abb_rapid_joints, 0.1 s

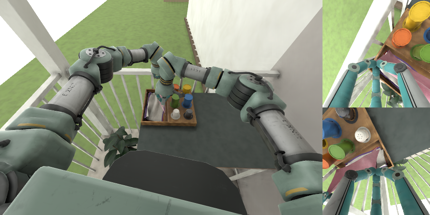R joints 81 0 -87 74 -132 99 93, 531 96 206, 7 11 -99, -64 77 4, 0, tips 0 -10 145, 5 2 144, -5 3 144. L joints 87 16 -105 52 -115 62 -85, 746 150 203, 45 -4 -89, -32 -94 -11, 1, tips 0 9 145, 7 -3 144, -8 -5 145. Torso joints 457. Base. Head 12 52. Camera 98 16 707, 61 12 -79, 20 -98 0
T_ROB_R: MoveAbsJ [81.0,0.3,-87.5,73.6,-131.9,98.9,93.2], vmax, fine, tool0;
T_ROB_R: g_MoveTo 0.0;
T_ROB_R: Set_thumb [0.0,-10.0,145.1];
T_ROB_R: Set_index [5.3,2.4,143.7];
T_ROB_R: Set_middle [-5.4,3.4,144.3];
T_ROB_L: MoveAbsJ [87.5,16.0,-105.3,51.5,-114.6,62.5,-85.1], vmax, fine, tool0;
T_ROB_L: g_MoveTo 0.6;
T_ROB_L: Set_thumb [0.0,8.6,145.3];
T_ROB_L: Set_index [6.6,-3.3,144.3];
T_ROB_L: Set_middle [-7.7,-4.7,145.1];
Set_torso [457.1];
Set_base [0.0,0.0,0.0];
Set_head [11.5,51.6];

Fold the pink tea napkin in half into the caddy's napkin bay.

T_ROB_R: MoveAbsJ [78.9,-0.1,-88.1,72.5,-132.9,97.0,93.5], vmax, fine, tool0;
T_ROB_R: Set_thumb [0.0,0.0,139.6];
T_ROB_R: Set_index [-6.4,-3.5,136.2];
T_ROB_R: Set_middle [6.5,-3.6,136.4];
T_ROB_L: MoveAbsJ [85.2,16.1,-105.1,50.9,-115.3,59.9,-84.0], vmax, fine, tool0;
T_ROB_L: g_MoveTo 0.0;
T_ROB_L: Set_thumb [0.0,-2.0,139.5];
T_ROB_L: Set_index [-6.0,3.6,136.2];
T_ROB_L: Set_middle [6.2,3.4,136.1];
Set_head [11.6,51.6];
